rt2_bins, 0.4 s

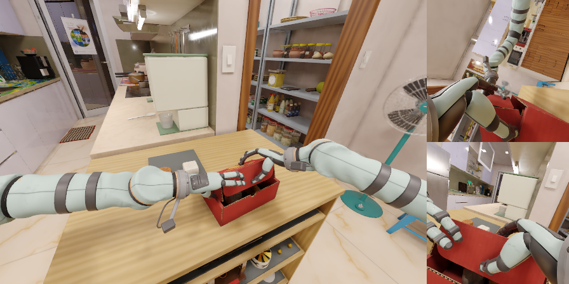R 599 -131 125, -1 62 -78, 89 36 28, 57, tips 14 5 105, 18 72 106, 4 76 105. L 535 -59 117, 41 -58 -70, 6 79 -62, 81, tips 13 4 103, 17 -89 104, 3 -89 105. Base. Camera 232 -5 435, 87 -5 -49, -5 -100 1

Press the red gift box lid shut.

0 121 127 119 135 102 147 139 127 125 127 128 129 128 128 128 128 128 128 128 128 128 128 2 128 128 128 128 128 128 128 128 128 128 128 128
